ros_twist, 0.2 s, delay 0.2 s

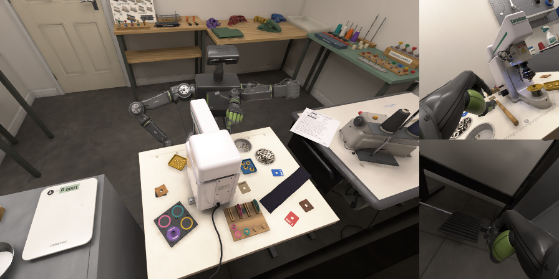R 395 -270 396, 8 25 -96, 99 7 9, 0, tips 21 44 80, 18 48 125, 6 44 74, -10 40 66, -22 39 60. L 444 -4 868, 70 -30 -64, -68 -3 -73, 4, tips 15 -33 125, 16 -61 125, 6 -43 74, -10 -40 66, -22 -39 60. Base. Camera 1117 -191 1515, -67 10 -73, 10 99 4

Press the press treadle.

right_twist: {linear: {x: 0.049, y: 0.085, z: -0.204}, angular: {x: -0.21, y: -0.07, z: 0.14}}
right_gripper: {position: 0.000}
right_thumb: {thumb_x: 0.000, thumb_y: 0.000, thumb_z: 0.000}
right_index: {index_x: 0.000, index_y: 0.000, index_z: 0.000}
right_middle: {middle_x: 0.000, middle_y: 0.000, middle_z: 0.000}
right_ring: {ring_x: 0.000, ring_y: 0.000, ring_z: 0.000}
right_little: {little_x: 0.000, little_y: 0.000, little_z: 0.000}
left_twist: {linear: {x: 0.000, y: 0.000, z: 0.000}, angular: {x: 0.00, y: 0.00, z: 0.00}}
left_gripper: {position: 0.004}
left_thumb: {thumb_x: 0.000, thumb_y: 0.000, thumb_z: 0.000}
left_index: {index_x: 0.000, index_y: 0.000, index_z: 0.000}
left_middle: {middle_x: 0.000, middle_y: 0.000, middle_z: 0.000}
left_ring: {ring_x: 0.000, ring_y: 0.000, ring_z: 0.000}
left_little: {little_x: 0.000, little_y: 0.000, little_z: 0.000}
cmd_vel: {linear: {x: 0.000, y: 0.000}, angular: {z: 0.00}}
